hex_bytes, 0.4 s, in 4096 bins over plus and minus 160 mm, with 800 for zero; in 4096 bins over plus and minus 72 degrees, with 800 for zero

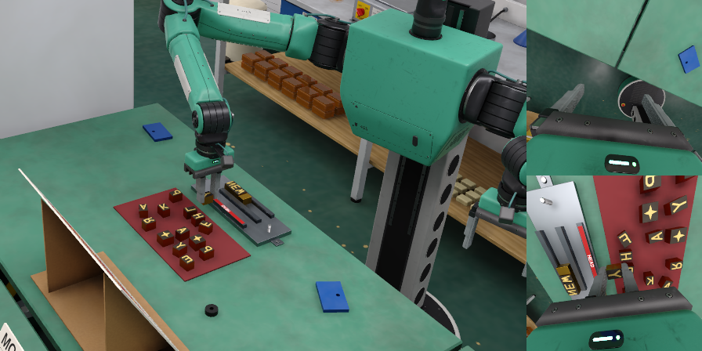R -44 981 1499, 0 100 -1, -79 0 -61, 27. L 522 821 1125, 0 100 0, -78 0 62, 110. Base. Camera 1055, 5 52 85, 100 -9 0

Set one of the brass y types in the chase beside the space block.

91336A814800800800FF8800800800800800800000800800800
